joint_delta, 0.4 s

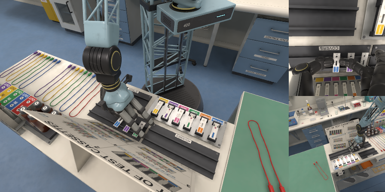R joints 68 43 18 110 -17 30 -75, 437 -500 18, 5 3 -100, 83 56 6, 12, tips 0 -20 157, 30 116 164, 0 16 161, -30 116 164. Torso joints 523. Camera 818 -538 565, -62 22 -75, 40 92 -5

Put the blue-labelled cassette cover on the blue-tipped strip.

R502488505503505509500496t500501500i500500500m500497499r500503497
